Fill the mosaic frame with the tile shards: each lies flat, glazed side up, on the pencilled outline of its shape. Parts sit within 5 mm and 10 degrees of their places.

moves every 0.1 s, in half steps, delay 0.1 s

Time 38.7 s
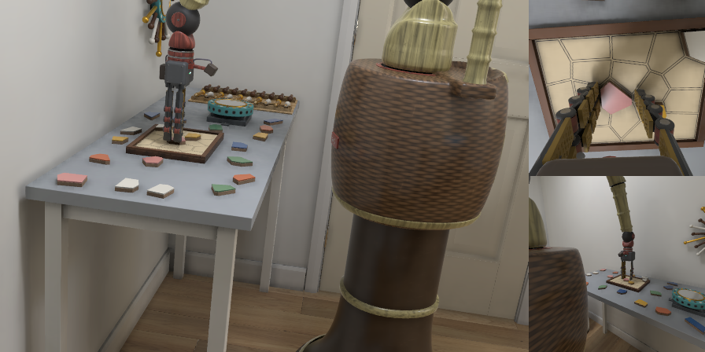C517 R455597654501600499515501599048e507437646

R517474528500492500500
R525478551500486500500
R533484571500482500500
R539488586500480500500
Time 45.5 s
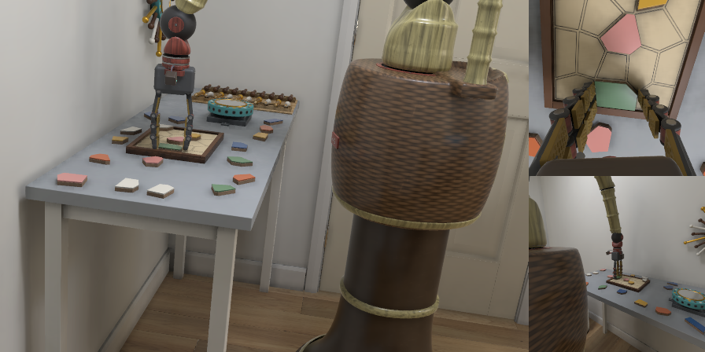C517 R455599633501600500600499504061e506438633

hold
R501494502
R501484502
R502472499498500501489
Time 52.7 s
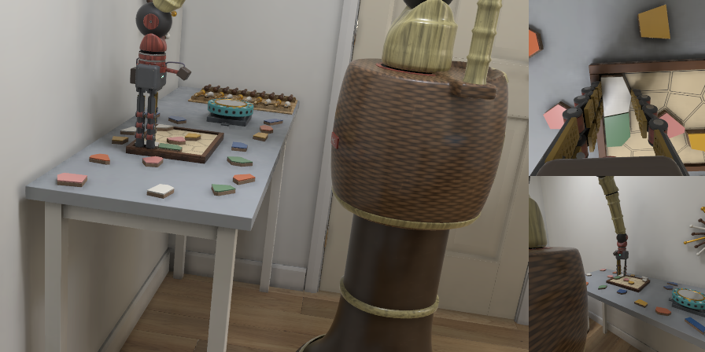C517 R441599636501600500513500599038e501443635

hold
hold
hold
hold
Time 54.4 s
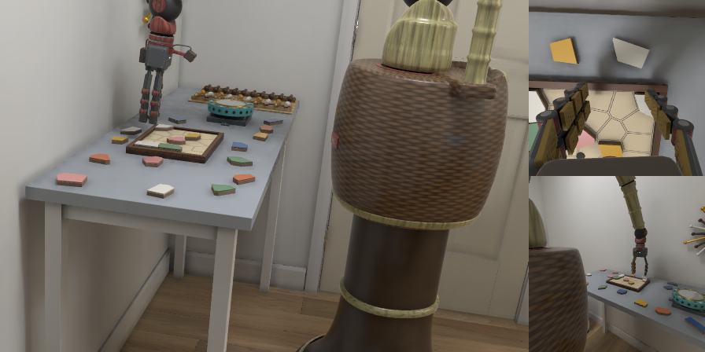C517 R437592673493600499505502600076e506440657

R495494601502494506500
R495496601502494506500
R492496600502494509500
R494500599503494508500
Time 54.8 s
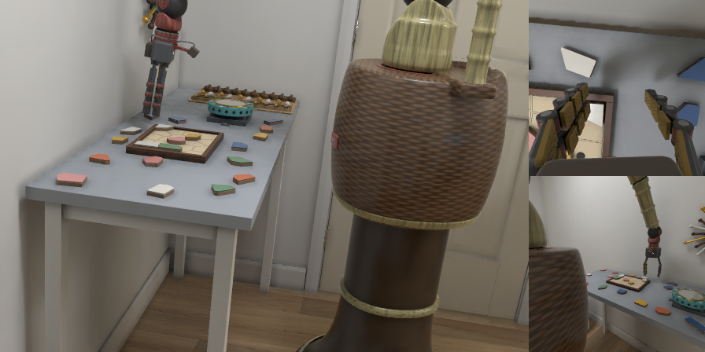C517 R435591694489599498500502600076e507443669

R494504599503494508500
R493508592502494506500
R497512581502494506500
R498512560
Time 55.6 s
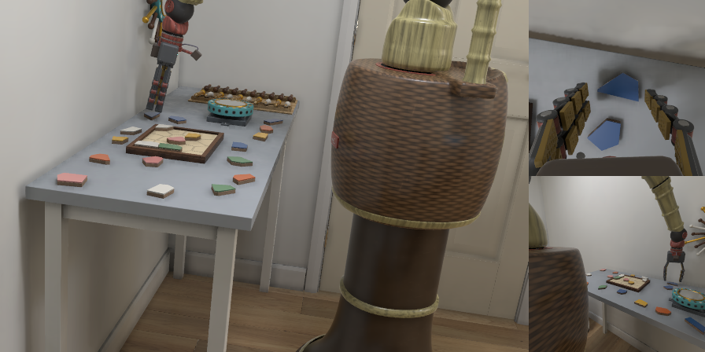C517 R432596724482598498493500600076e509455686

hold
hold
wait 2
R502494496
hold
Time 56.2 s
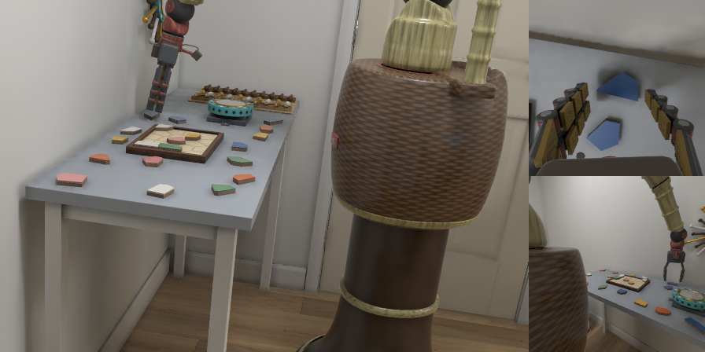C517 R432596725482598499493500600076e509454686

hold
hold
R500506500
R500518503
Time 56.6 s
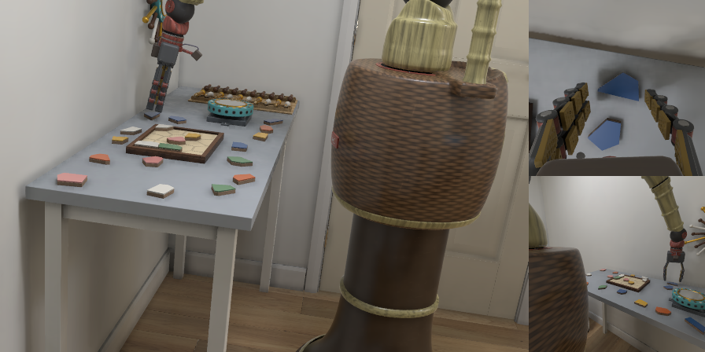C517 R432596724482598499493500600076e509454685

R501524502
R502522499
R502514499
R503508498
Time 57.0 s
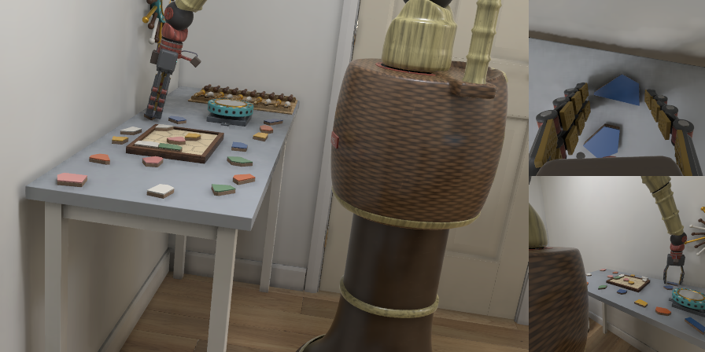C517 R432601725482598499493500600076e508458686

hold
hold
R502496499500500500485
hold
hold
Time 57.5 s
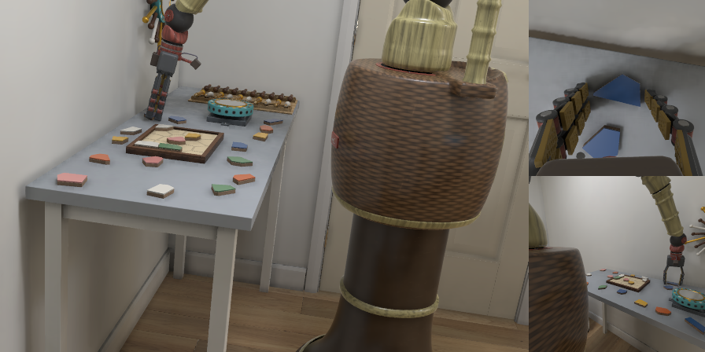C517 R432602725482598499493500600076e508459687

hold
hold
hold
R503492498
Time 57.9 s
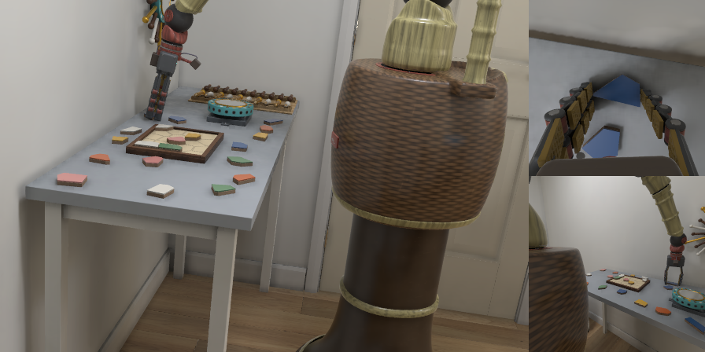C517 R432602725482598499493500600062e508459687

R503470498500500500497
R505448496
R510444487
R519458472
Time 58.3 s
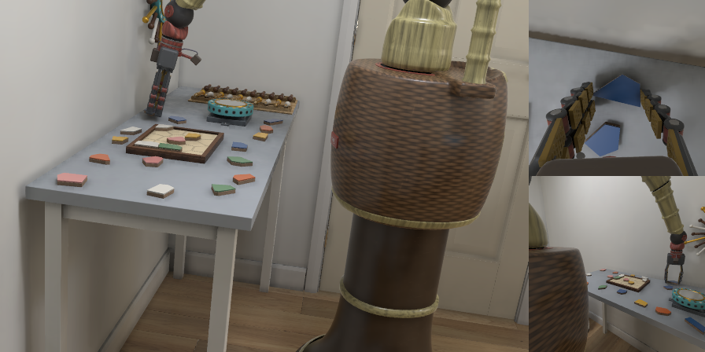C517 R432597725482598499493500600062e509455686

R533472451500498500500
R543474435
R556480418500496500500
R560480415
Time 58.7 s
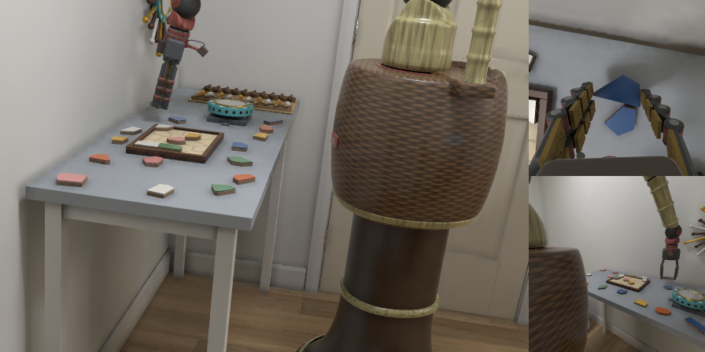C517 R438591716482598499492500600062e513445681

R561488412499496498500
R559494413
R559498413499496498500
R560496415
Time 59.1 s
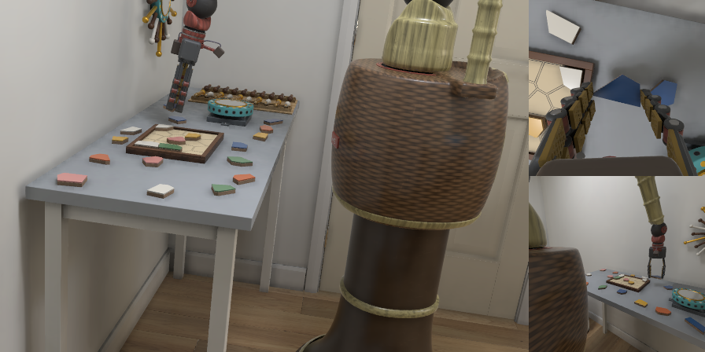C517 R450589698482598499490500600062e517435672

R562494414498496501500
R562494414497496500500
R561494412499496498500
R557494414499496498500
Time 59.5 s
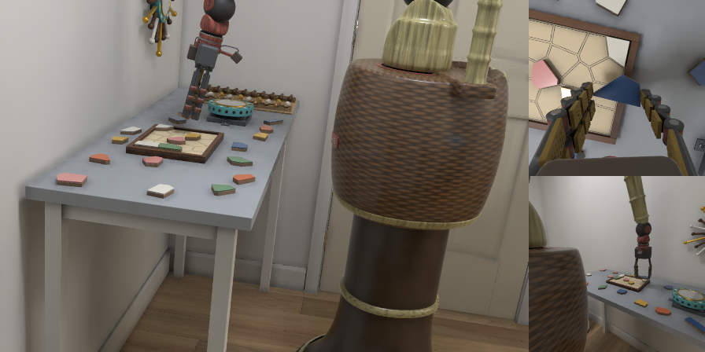C517 R463589680481598498488500599062e522428663

R557500420
R550508431500498500500e507498464
R538524448500498500500
R524534466
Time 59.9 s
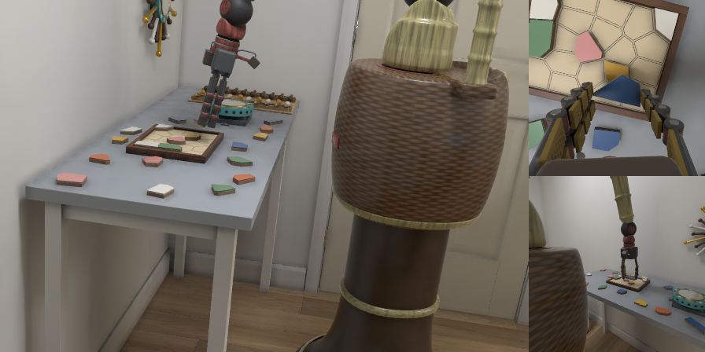C517 R474589664482598498486499599062e527425654

R512524483497498500500
R506508495
hold
hold
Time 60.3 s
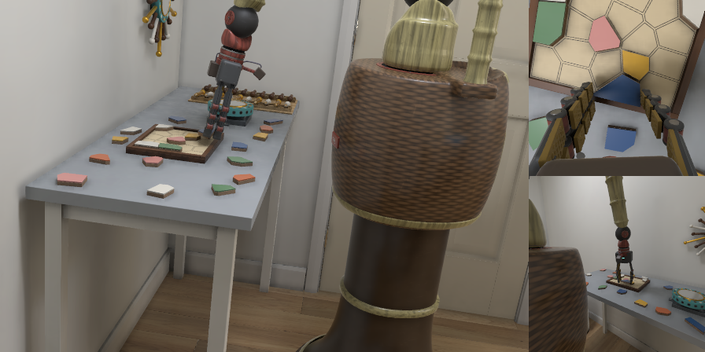C517 R477594659482598497485500599062e528429651

hold
hold
R502500499
R503502498
R504506499
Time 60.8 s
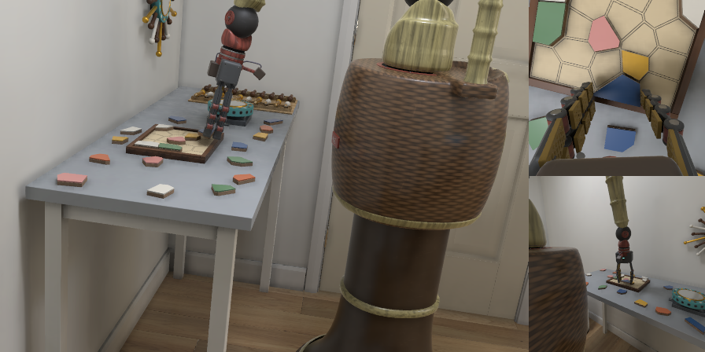C517 R477595659482598497485500599062e528429651

R503508500
R502510499
R502510499500500500506
hold
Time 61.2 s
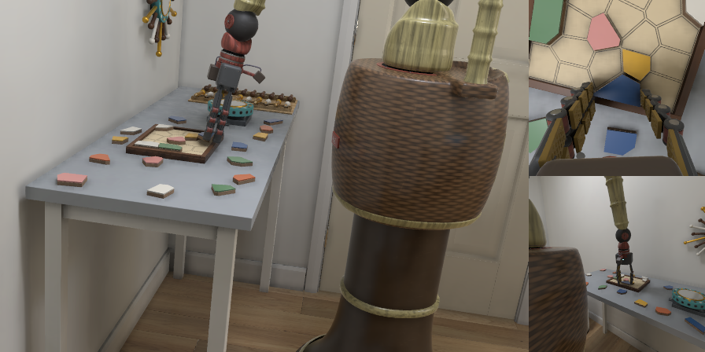C517 R477597659482598497484500599062e527431651

hold
hold
hold
hold
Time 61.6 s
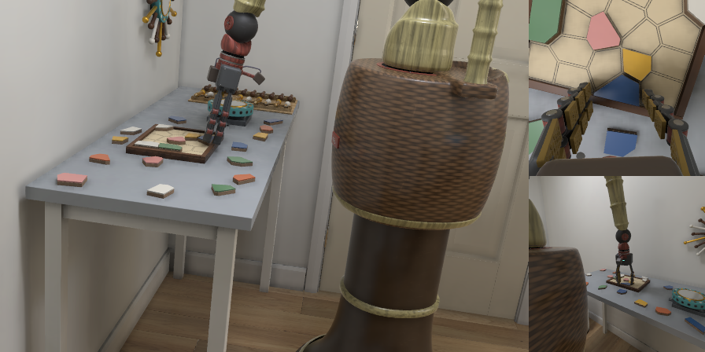C517 R477598659482598497485500599068e527432652

R503496500
R503486500
R502474496501498502481
R499468483501494502500
R497470464502490499500
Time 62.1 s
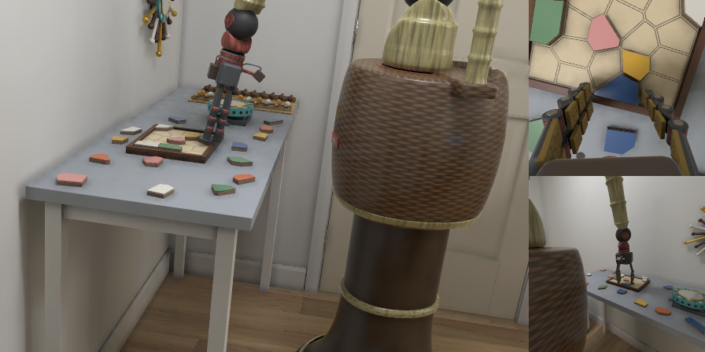C517 R477595659482598497484500599068e528430651

R489476440503482498500
R483486417505474496500
R480494399505470493500
R479496392505468493500
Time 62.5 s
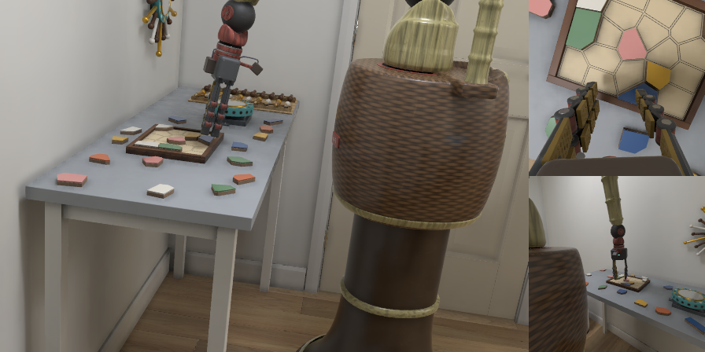C517 R475591648483599497472498596049e523425644

R479498389505466493500
R479496389505466496500
R479494389505466496500
R478494390503466495500
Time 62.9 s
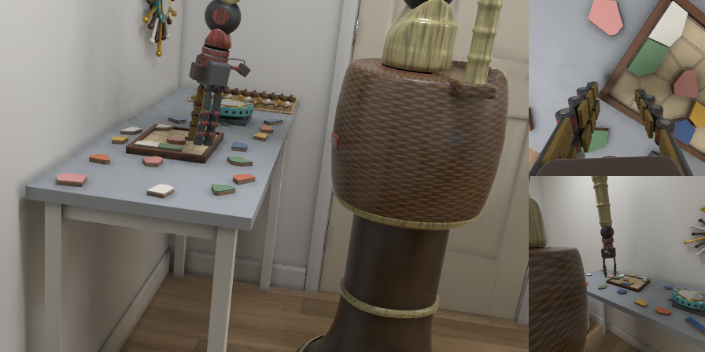C517 R471591625489599499450495587049e513423628

R476496392503466495500
R476502392501466494500
R477504393501464494500
R479502392501464494500
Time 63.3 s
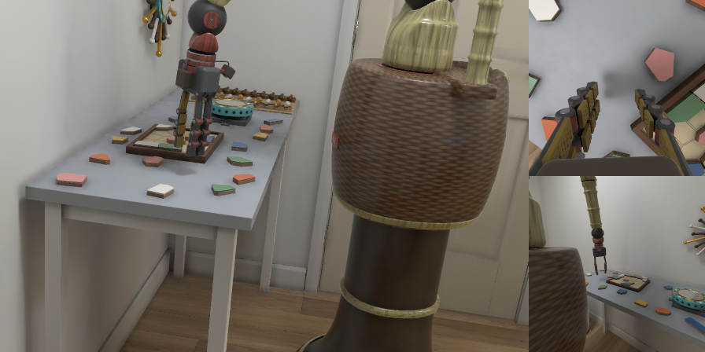C517 R466591602493600500430495572049e512426613

R479502392501466494500
R480506394501468494500
R481508401499468496500
R483506414499472496500
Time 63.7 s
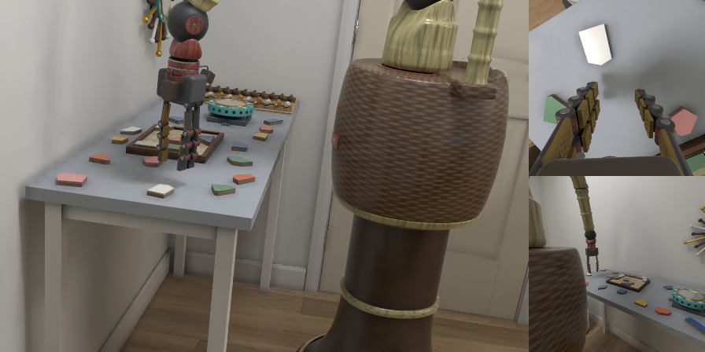C517 R462593580498600501415497552049e511432599

R488504439498480497500
R492502461499486498500
R498502484
hold
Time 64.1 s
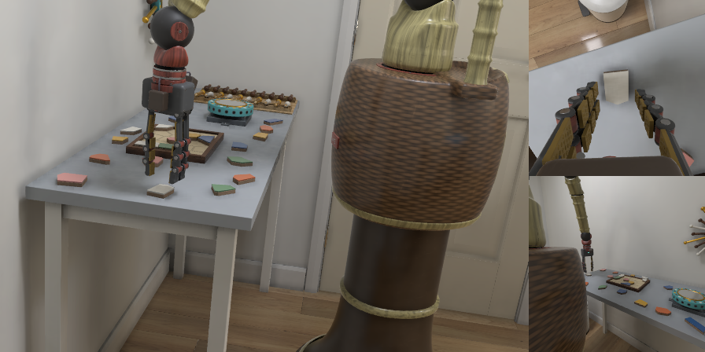C517 R459595565501600501407500538049e510438591

hold
hold
hold
hold
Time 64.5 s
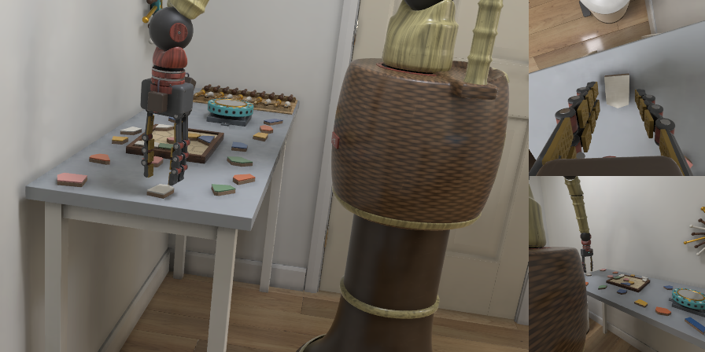C517 R459595564500600501407500537049e510438590

R502496503
R502496506
hold
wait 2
R501508502
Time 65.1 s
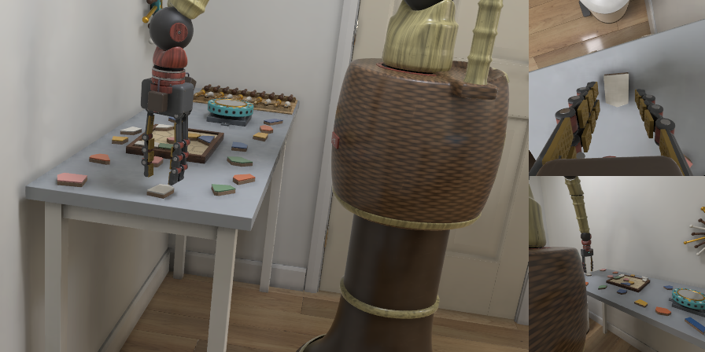C517 R459595565500600501407500537049e510438591

R501518502
R501524502
R501520502
R504514502
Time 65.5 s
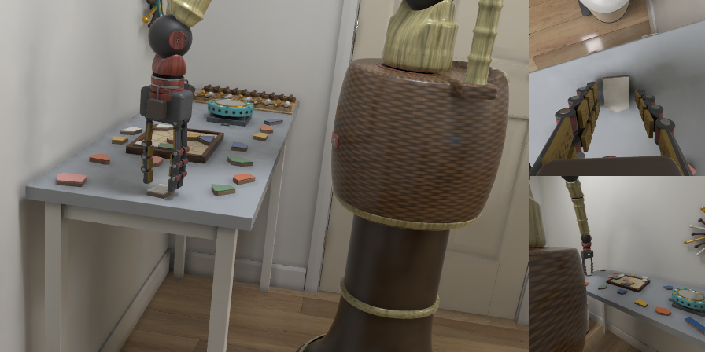C517 R458599565500600501407500537049e509441590

R504508502500500500485
R501502502
hold
hold
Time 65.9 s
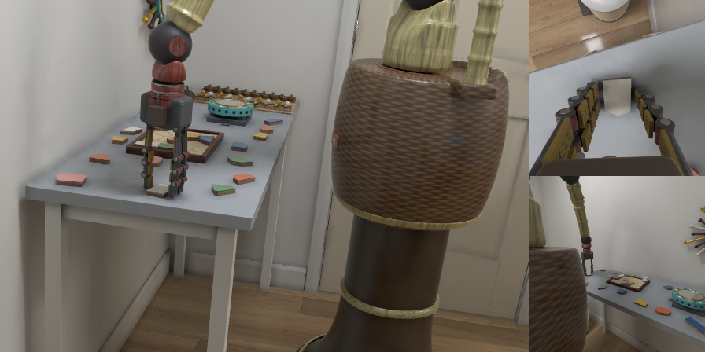C517 R459602565501600501407500537049e508443590

hold
hold
hold
R501496502498500501496
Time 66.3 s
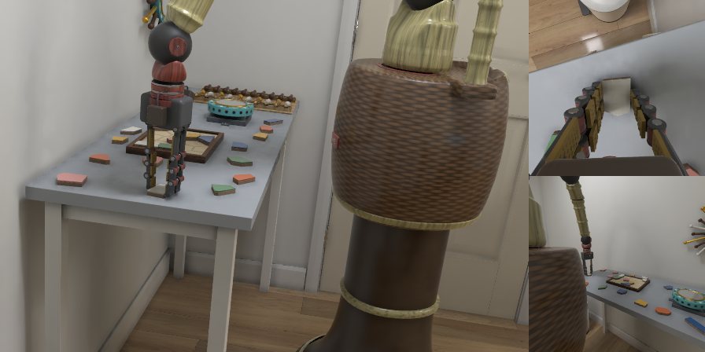C517 R459602565501600501407500537036e508443590

hold
hold
R501492502
R501474502
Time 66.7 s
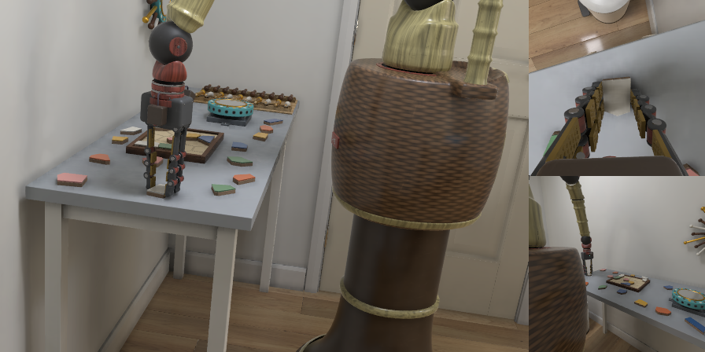C517 R459602565500600501407500537036e508443590

R502454503500502500500
R502452516500510500500
R503466530500522500500
R505482555499538498500
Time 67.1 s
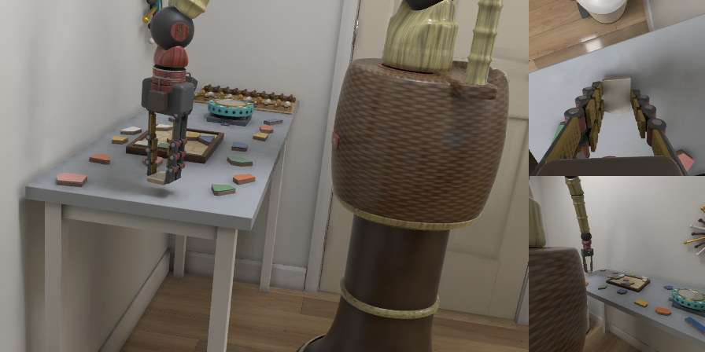C517 R459594567500600501409500541036e510437591

R504488573499554498500
R503492589500564500500
R506492595500568500500
R508490598502570499500
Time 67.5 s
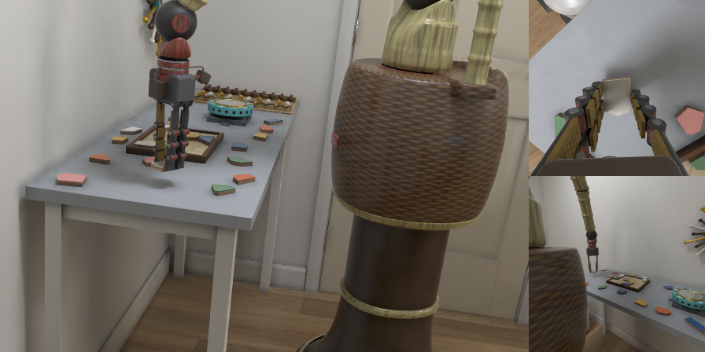C517 R459593582500600500432500573036e510433600

R507488596502572499500
R506486595502572499500
R506486595500572500500
R507490596500572500500
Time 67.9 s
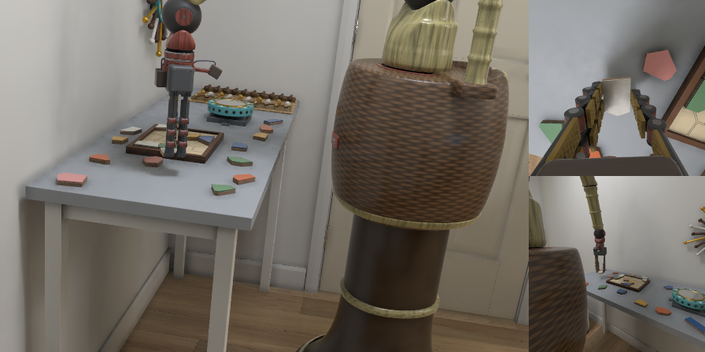C517 R460591602501600500478501598036e509430612

R508494598503570500500
R505496598503570500500
R504498596500572500500
R506498595500572500500
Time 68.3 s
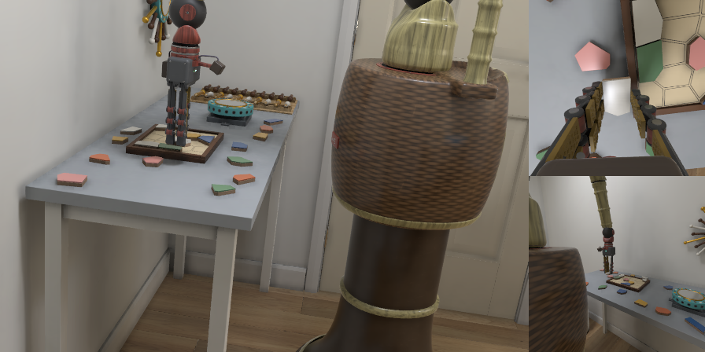C517 R461590622501600500529500596036e509428624

R507496596502570499500
R507496596502570499500
R507496596500572500500
R507494596500572500500
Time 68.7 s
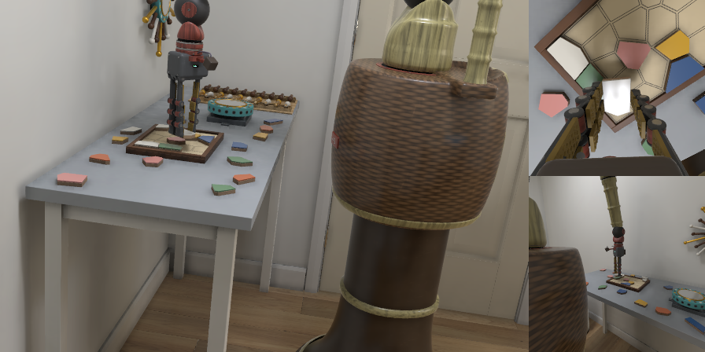C517 R462590641501600499573500568036e509428637

R507492596503572500500
R506494595503570500500
R506496592502570499500
R507500586500566500500
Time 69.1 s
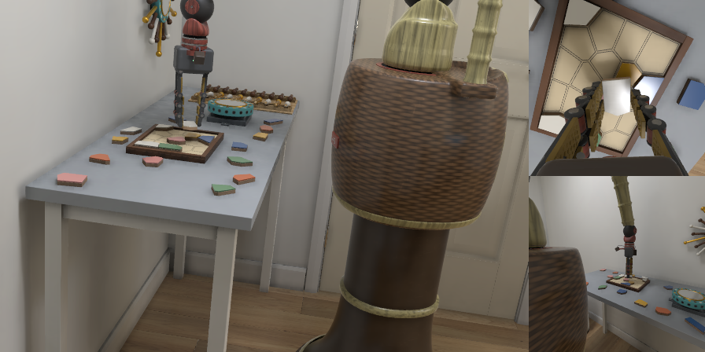C517 R462590661501600499597500523036e511428650

R506506576500558500500
R505516555503542500500
R502520534503526500500
R501514514503512500500
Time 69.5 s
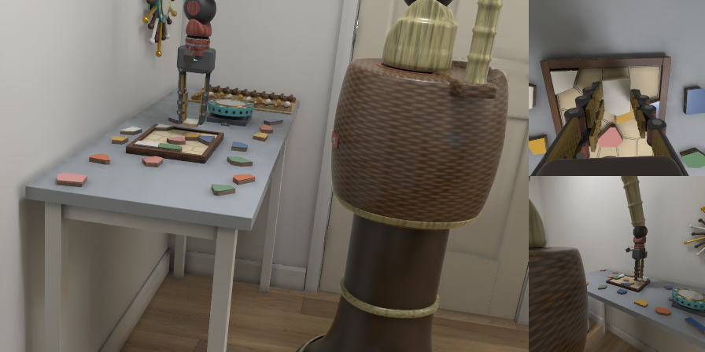C517 R463593676501600499599499486036e511431660

R502504503500504500500
hold
hold
hold
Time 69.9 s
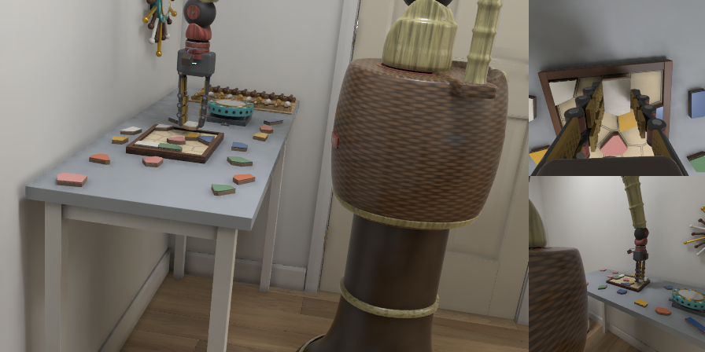C517 R463594677501600499598499482036e510433662

hold
R502496496
R501496494
hold
hold
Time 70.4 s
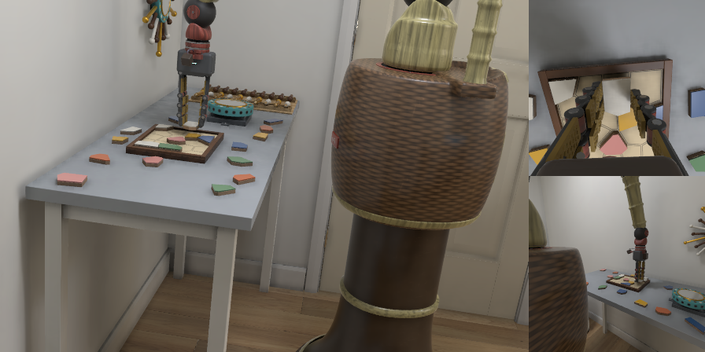C517 R463594677501600499598499482036e510433662

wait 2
R502500499501502502500
R502506499
R503512498
R502512499
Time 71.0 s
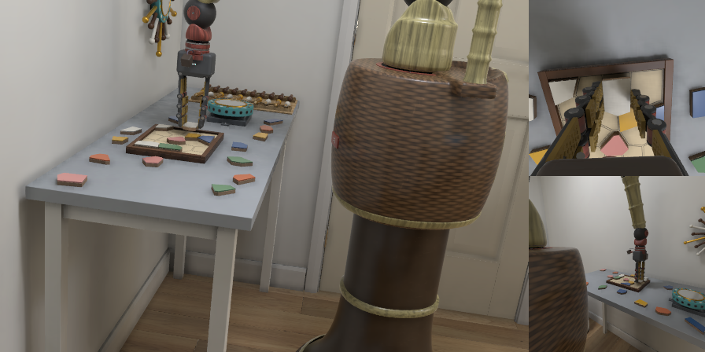C517 R463595677500600499598500481036e510433661

R502512499
R503508498
R503504498500500500510
R502500499500500500507
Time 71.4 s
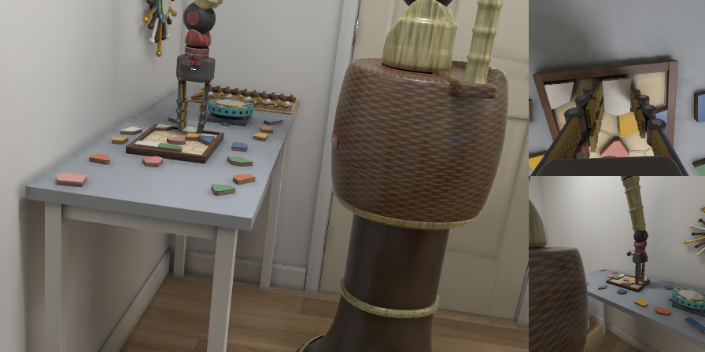C517 R463598677500600499598499481036e509436662

R502498499
hold
hold
hold
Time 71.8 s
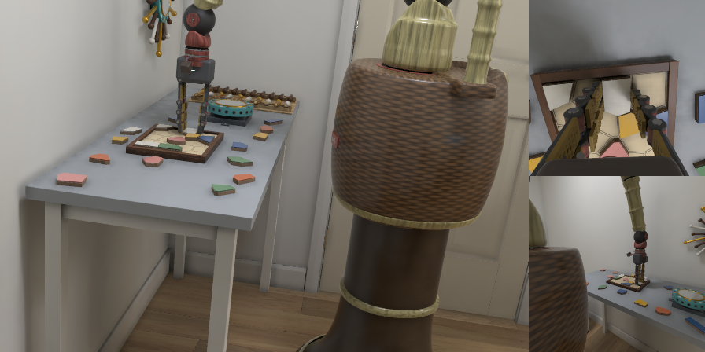C517 R463599676501600499598499481039e508436662

R502494499
R502482499
R504468499500500500505
R513466507500498500500
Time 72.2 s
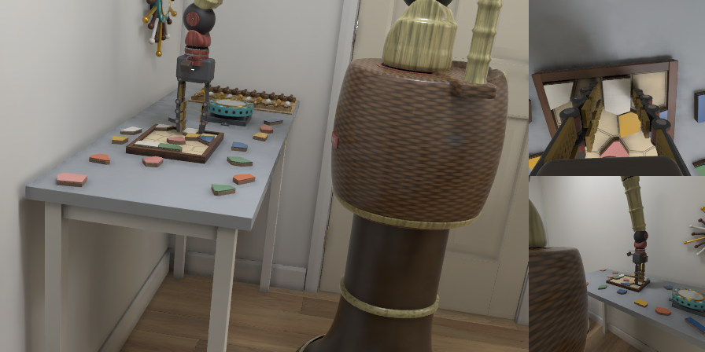C517 R463598676501600499598499481043e509435662

R528472516500496500500
R546480533500492500500
R561486546500490500500
R573492554500488500500
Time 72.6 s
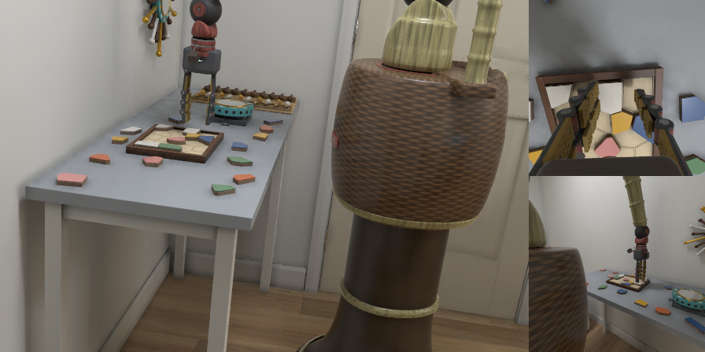C517 R468592680500600499599500485048e513430664

R578494558502488499500
R580496560502486499500
R581498558502486499500
R581500558500486500500
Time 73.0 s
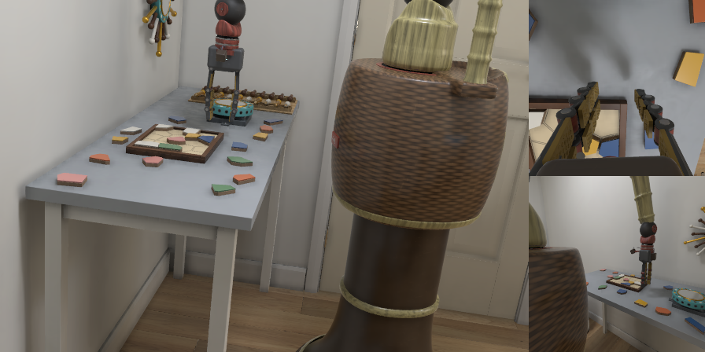C517 R483591692500600499600500494048e521427673

R581502558500488500500
R582504560502488499500
R580506560502488499500
R575508553502488499500
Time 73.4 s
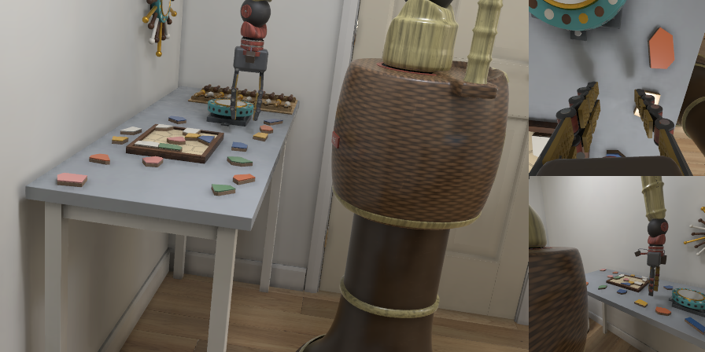C517 R500592705500600498600500503048e530426683

R567508547502488499500
R550506535502492499500
R532506521502496499500
R515502509502498499500
